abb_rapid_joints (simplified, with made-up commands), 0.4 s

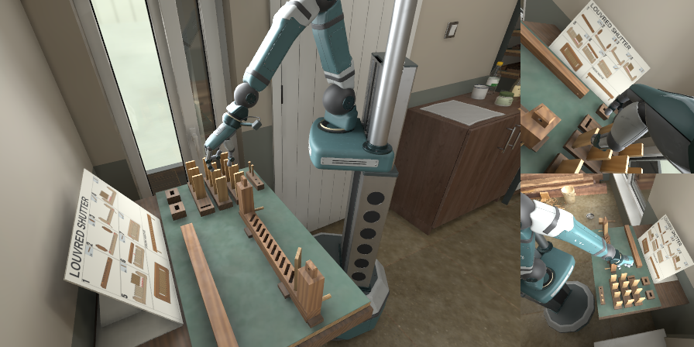R joints -35 12 130 2 -3, 436 282 200, 2 -2 -100, 79 61 1, 28, tips 15 17 124, 15 77 125, 6 43 74. Torso joints 653. Base. Camera 146 1014 649, 18 -83 -53, -98 -18 -5
MoveAbsJ [-35.3,11.5,129.7,1.5,-2.6], v10, fine, tool0;
g_MoveTo 27.9;
Set_thumb [15.1,17.1,124.0];
Set_index [15.0,76.6,125.3];
Set_middle [6.4,43.3,74.2];
Set_torso [652.5];
Set_base [0.0,0.0,0.0];

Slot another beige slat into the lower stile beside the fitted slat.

MoveAbsJ [-32.9,19.6,130.5,-7.4,-3.1], v150, fine, tool0;
g_MoveTo 28.4;
Set_thumb [15.2,17.2,124.0];
Set_index [15.0,77.1,125.3];
Set_middle [6.5,43.7,73.8];
Set_base [0.1,0.0,0.0];
